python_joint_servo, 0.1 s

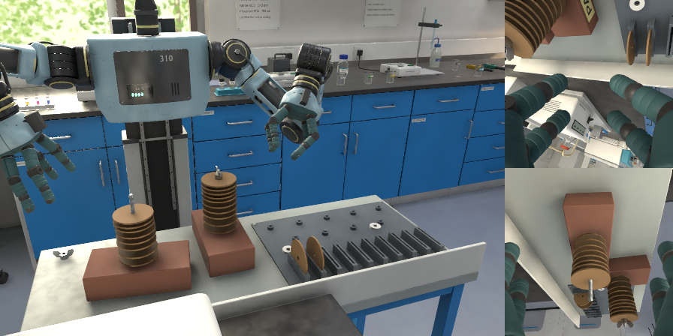R joints 119 56 -116 91 -57 73 38, 522 -231 224, 7 37 -93, -99 17 0, 112, tips 19 -66 131, 19 66 131, -19 66 131, -19 -66 131. L joints 28 37 1 118 67 -99 -74, 505 232 233, 46 -47 -75, 35 88 -34, 34, tips 18 25 131, 19 -25 131, -19 -25 131, -19 25 131. Torso joints 679. Base. Camera 1255 -88 534, -87 28 -39, 31 95 0
right.servo_j([2.071, 0.970, -2.032, 1.587, -0.998, 1.275, 0.666])
right.gripper.move(0.112)
right.move_thumb(0.019, -0.066, 0.131)
right.move_index(0.019, 0.066, 0.131)
right.move_middle(-0.019, 0.066, 0.131)
right.move_ring(-0.019, -0.066, 0.131)
left.servo_j([0.487, 0.648, 0.022, 2.058, 1.169, -1.736, -1.286])
left.gripper.move(0.034)
left.move_thumb(0.018, 0.025, 0.131)
left.move_index(0.019, -0.025, 0.131)
left.move_middle(-0.019, -0.025, 0.131)
left.move_ring(-0.019, 0.025, 0.131)
torso.move(0.679)
base.move(0.000, 0.000, 0.000)

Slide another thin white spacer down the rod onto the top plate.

right.servo_j([2.070, 0.969, -2.033, 1.587, -0.999, 1.274, 0.666])
left.servo_j([0.435, 0.758, 0.081, 1.885, 1.213, -1.729, -1.634])
left.move_middle(-0.019, -0.026, 0.131)
